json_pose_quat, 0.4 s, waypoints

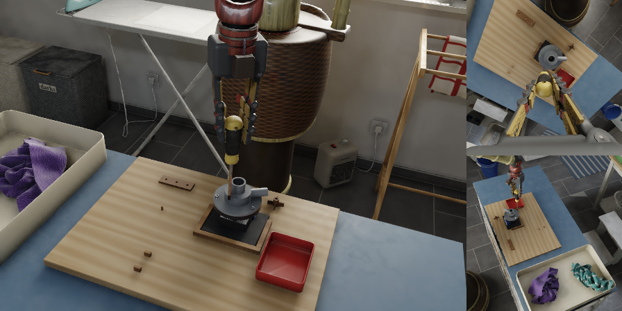R 655 172 310, 0 0 -100, -67 74 0, 31. Camera 1292 458 759, -74 -33 -59, -44 90 4
{"arm": {"position": [0.655, 0.172, 0.310], "rotation": [0.000, -0.357, 0.934, 0.001], "gripper": 0.031}}

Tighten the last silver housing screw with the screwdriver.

{"arm": {"position": [0.648, 0.153, 0.310], "rotation": [-0.001, -0.726, 0.688, 0.000], "gripper": 0.000}}
